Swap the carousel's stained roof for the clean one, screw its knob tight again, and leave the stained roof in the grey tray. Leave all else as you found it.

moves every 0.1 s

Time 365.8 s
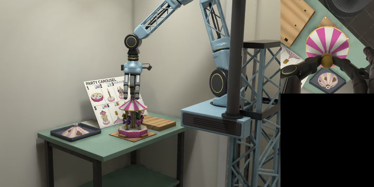C511 R489592730500600500494500400020t500477675i530595676m500520677r470595676e577450708

R500500500500545500500
R500500499500544500500
R500500499500544500500
R500500500500544500500
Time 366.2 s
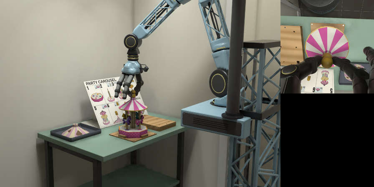C511 R489592730500600500427500431020t500477675i530595676m500520677r470595677e575450703

R500500500500544500500
R500500499500544500500
R500500499500544501500
R500500499500544501500
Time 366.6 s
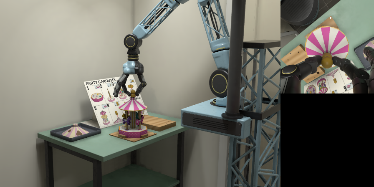C511 R489592730499600500400499491020t500477675i530595676m500520677r470595677e573449699

R500500499500544500500
R500500499500544500500
R500500499500544500500
R500500499500544500500
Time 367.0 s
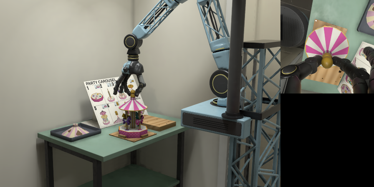C511 R489592730500600500416500554020t500477675i530595676m500520677r470595677e571449696

R500500499500544500500
R500500499500544500500
R500500499500544501500
R500500499500544501500
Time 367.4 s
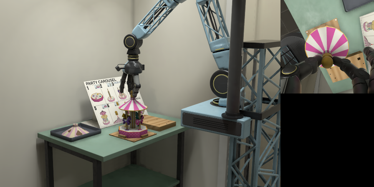C511 R489592730500600500467500594020t500477675i530595676m500520677r470595677e570448693

R500500499500544500500
R499500499500544500500
R499500499500544500500
R500500499500544501500
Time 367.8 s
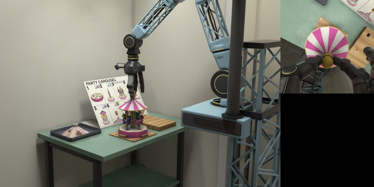C511 R489592730500600501532499595020t500478675i530595676m500520677r470595677e568448690

R499500499500544501500
R499500499500544501500
R499500500499544500500
R500500500499544500500
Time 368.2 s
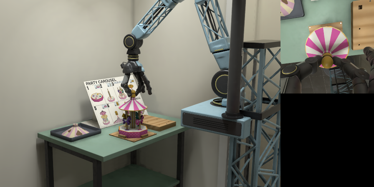C511 R489592730500600500579500562020t500478675i530595676m500520677r470595677e567448688

R500500500500544500500
R500500499500544500500e499500497
R499500499500543501500
R500500500500536501500
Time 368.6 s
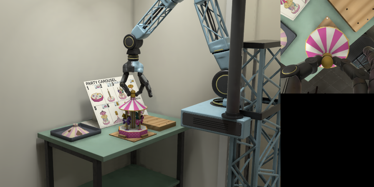C511 R489593730500600500600500494020t500478675i530595676m500520677r470595677e566448686

R500500499500527500500
R500500500500515500500
R500500500500505500500
hold
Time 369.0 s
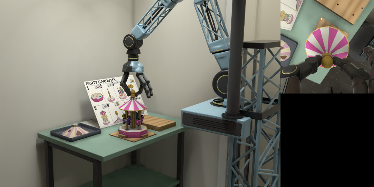C511 R489593730500600500597500475019t500478675i530595676m500520677r470595677e565448685

hold
R500499500t500509497m500486495
R500498499500499500500t500499500m500499500
R500498499500495500500m500501500
R500499500500490500500
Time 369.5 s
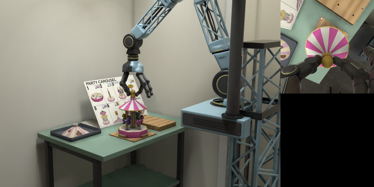C511 R489592730500600500598500478023t500476675i530595676m500522678r470595677e566448685

R500499500500479500500t500500499
R500500500500468500500t500499500m500500499
R500500500500461500500t500496500m500503500
R500500500500458500500t500496500
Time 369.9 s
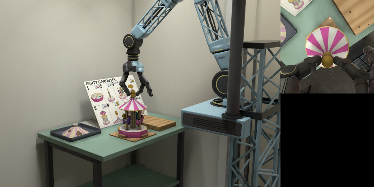C511 R489592730500600500599500513026t500475675i530595676m500524678r470595677e566448686

R500500500500457500500m500502500
R500500500500457500500t500499500
R500500500500457500500i500512494m500501500r500512493
R500500500500457500500t500499500i500517491m500501500r500517491
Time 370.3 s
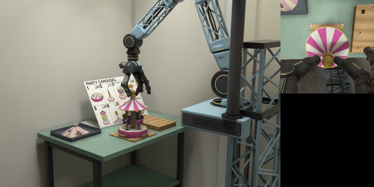C511 R489592730500600500566500575031t500472675i530597675m500526678r470596676e568448688

R501500500500457500500i500521488r500520488
R501500500500457500500i500514491m500501500r500515490
R500500500500457499500i500511492r500511491
R500499500500457499500i500508494r500509493
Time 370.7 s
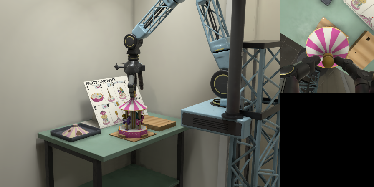C511 R489592730500600500507500600033t500471675i530618663m500527678r470617663e569448691

R500500500500457500500i500506495r500506495
R501500501500457500500i500503497r500504497
R500500500500457500500i500502498r500501499
R499500500500457500500i500503497r500503497
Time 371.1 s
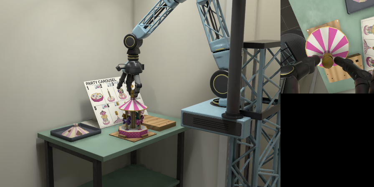C511 R489592730500600500445500584033t500471675i530621660m500527678r470623659e570448693

R500500500500457499500i500505496r500502498e504501510
R501500501500457499500r500502498
R501500501500457500500i500503497r500503497
R500500499500457500500
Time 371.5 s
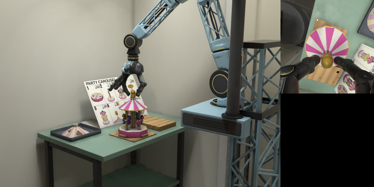C511 R489592730500600500406500533033t500471675i530625657m500527678r470622659e572449696

R500499500500457500500
R500500501500457499500
R500500500500457499500
R500500500500457500500
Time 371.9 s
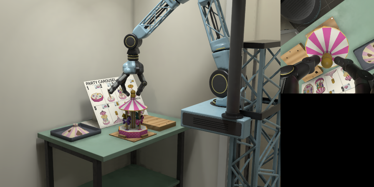C511 R489592730500600500405500469033t500471675i530625656m500527678r470623659e573449699

R500500500500456500500
R500500500500455500500
R500500500500455499500
R500500500500455499500
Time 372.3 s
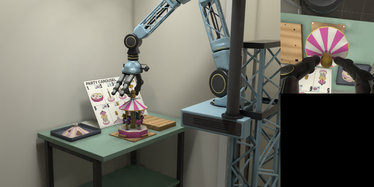C511 R489592730500600500438500422033t500471675i530625656m500527678r470623659e575450703

R500500500500461500500
R500500500500470500500
R500500500500483500500
R500500501500494500500
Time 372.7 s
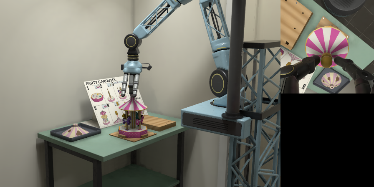C511 R489592730500600500485500401033t500471675i530625656m500527678r470623659e576450706

hold
hold
R500500499500501500500r500502498
R501500499500502500500t500503500m500496500
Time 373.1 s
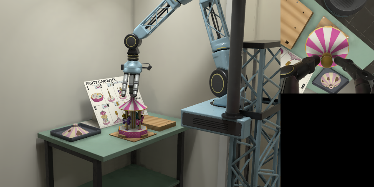C511 R489592730500600500487500401033t500471675i530625656m500527678r470622659e576450706

R501500500t500504500
Rm500496500
R500500500500501500500t500504500m500496500
R500500500t500504500m500496500
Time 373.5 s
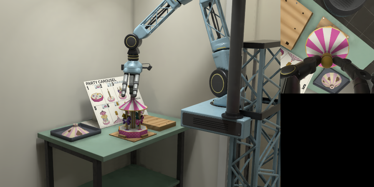C511 R489592730500600500485500401025t500474675i530625656m500522678r470621660e576450705

R500500500500503500500t500499500m500496500
R500500500500508500500t500505498i500497503m500491497r500502498
R500500500500518500500t500512496i500493506m500481492r500498501
R500500500500528500500t500519493m500474488r500494505
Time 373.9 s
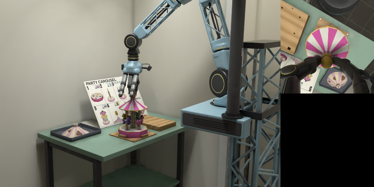C511 R489592730500600500466500406021t500476675i530621660m500520677r470618663e576450704

R500500500500537501500i500492506r500493506
R500499500500543501500t500518493i500492506m500474488r500494504
R500499500500544500500i500492506r500495504
R500499500500544500500i500492505r500495503
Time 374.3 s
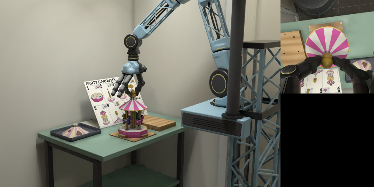C511 R489592730500600500418500443020t500477675i530612667m500520677r470610668e574449701

R500499500500544500500i500492505r500494504
R501499500500544500500i500492505
R500499500500543500500i500492505r500495503
R500499499500543501500i500492505
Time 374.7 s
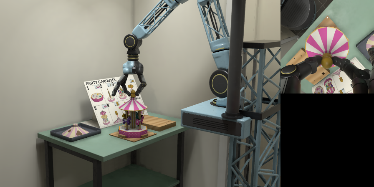C511 R489592730500600500400500497020t500477675i530604672m500520677r470605672e572449697

R501499499500543501500
R501499500500544500500
R500499500500544500500t500517494r500498501
R500500499500543500500
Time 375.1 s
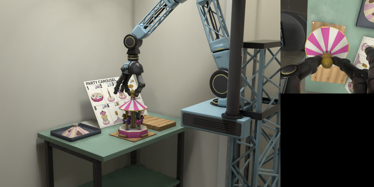C511 R489592730500600500424500565020t500477675i530598675m500520677r470602673e571449694

R501499499500543501500
R500499499500544501500
R500500500500544500500m500473488r500498501e498500498
R500500500500543500500
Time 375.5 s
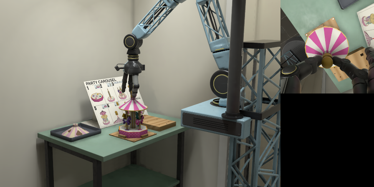C511 R489592730500600500480500598020t500477675i530598675m500520677r470601674e570448692

R500500500500543500500
R500499498500543501500
R500500499500544501500
R501500500500544500500
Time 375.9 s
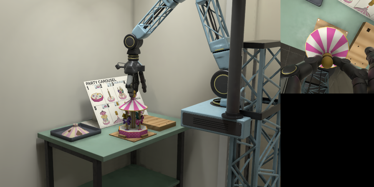C511 R489592730500600500536500593020t500477675i530598675m500520677r470600674e569448690

R500500500499543500500
R500500499500543500500
R500500499500544500500
R500500499500544501500
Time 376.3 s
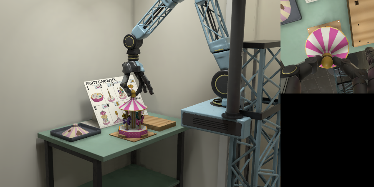C511 R489592730500600500589500545020t500477675i530598675m500520677r470600674e567448688

R500500499500543501500
R500500499500543500500
R499500499500538500500
R499500500500531500500
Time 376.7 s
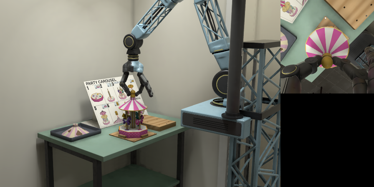C511 R489592730500600500599500487020t500477675i530598675m500520677r470600674e566448685

R500500500500519500500
hold
R500500499500501500500
hold
Rt500515494m500475489r500499500
Rt500507498m500489496
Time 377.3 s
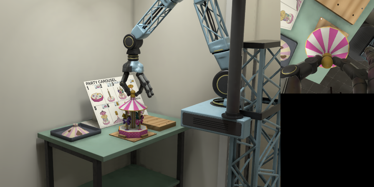C511 R489592730500600500597500476020t500477675i530598675m500520677r470599675e565448684

R500500500500498500500t500499500m500500501r500501500
R500500499500495500500m500501500r500501500
R500500499500492500500t500499500
R500500500500483500500t500499500m500500499
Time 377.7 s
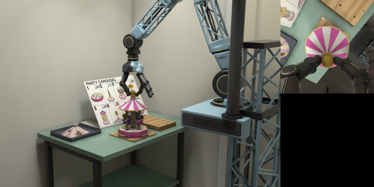C511 R489592730500600500599500485024t500475675i530598675m500523678r470600675e566448685

R500500500500471500500t500498500m500501500
R500500500500462500500t500496500m500503500
R500500500500458500500m500503499
R500499501500457500500t500498500
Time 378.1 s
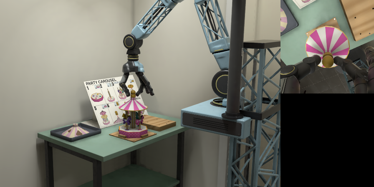C511 R489592730500600500591500540030t500472675i530598675m500526677r470600675e567448686

R501499501500457500500
R501500500500457500500i500512493m500501500r500511493
R500500499500457500500t500499500i500515491m500501501r500517488
R500500500500457500500i500515490r500518488
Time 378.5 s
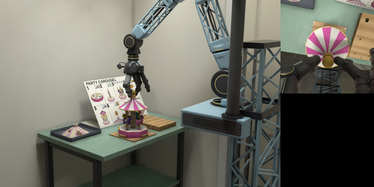C511 R489592730500600500556500583032t500472675i530607671m500526677r470608670e568448689

R500500500500457500500i500513491m500501501r500514489
R500500500500457499500i500512491r500509493
R500500500500457499500i500510492r500504496
R500500500500457500500r500503497e505500509
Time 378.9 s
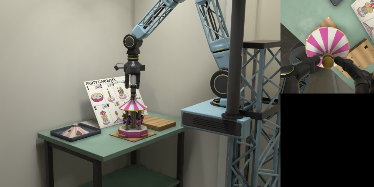C511 R489592730500600500494500600033t500471675i530622660m500528678r470620661e569448691

R501500500500457500500r500505496
R501500501500457500500
R500500500500457500500i500501499r500505496
R500500500500457500500r500504496
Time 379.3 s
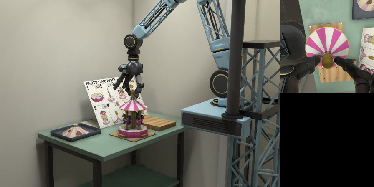C511 R489592730500600500429500570033t500471675i530624658m500528678r470623659e571448694

R500500500500457499500
R500500500500457499500
R500500500500457500500r500501499
R500500500500457500500
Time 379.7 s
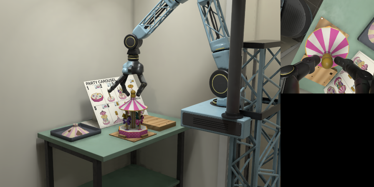C511 R489592730500600500401500513033t500471675i530623658m500528678r470625657e572449697

R500500501500457500500
R500500501500457499500
R501500500500457499500
R500500500500456500500i500502498
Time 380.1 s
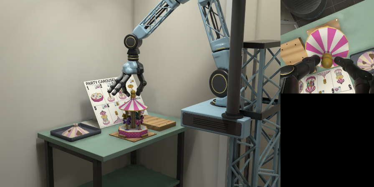C511 R489592730500600500413500450033t500471675i530623658m500528678r470625656e573449700

R500500500500456500500
R500500500500455500500e506502512
R500500500500455500500
R500500501500460500500
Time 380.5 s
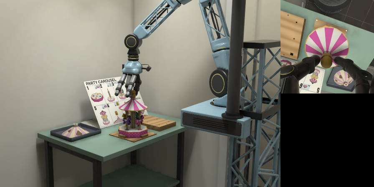C511 R489592730500600500463500407033t500471675i530623659m500528678r470625656e576450704

R500500500500467499500
R500500500500478499500
R500500500500491500500
hold
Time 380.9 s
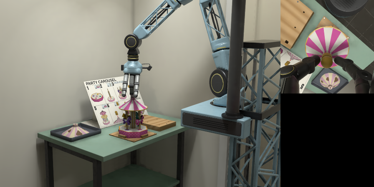C511 R489592730500600500489500401033t500471675i530623659m500528678r470625656e576450707

hold
R500500500500500500500
hold
hold
R500500500500501500500t500503500i500502498m500497500
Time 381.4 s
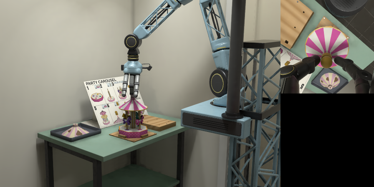C511 R489592730500600500489500401033t500471675i530623659m500528678r470625656e577450707

Rt500504500m500495500
R501500500500501500500m500495500
Rt500504500m500495500
R500500500500501500500t500499500m500495500
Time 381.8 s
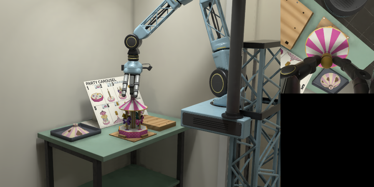C511 R490592730500600500487500401025t500474676i530622659m500522678r470625656e577450706

R500500500500502500500t500503499i500502498m500494498r500498502
R500500500500504500500t500510497i500499501m500485494r500494505
R500499500500507500500t500518494i500495504m500476489r500493506
R500499500500517500500t500518493i500492506m500475488r500492506
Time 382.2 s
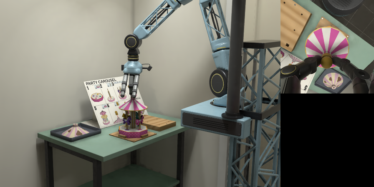C511 R489593730500600500478500402020t500476675i530619662m500520677r470620661e576450706

R500499500500528500500t500519493i500491507m500473488r500492506
R500499500500537501500i500492506r500492506
R500499500500541501500i500492505r500492505
R500499500500543500500i500495503r500492505
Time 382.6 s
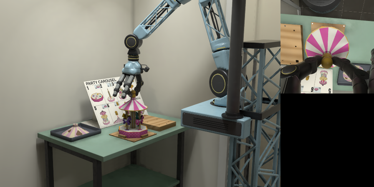C511 R489593730500600500430500429020t500477675i530608670m500520677r470610668e575449703

R500499500500544500500i500496502r500492505
R501499500500544500500i500494503r500492505
R501499499500543500500r500492505
R500499500500543500500i500494503r500492504
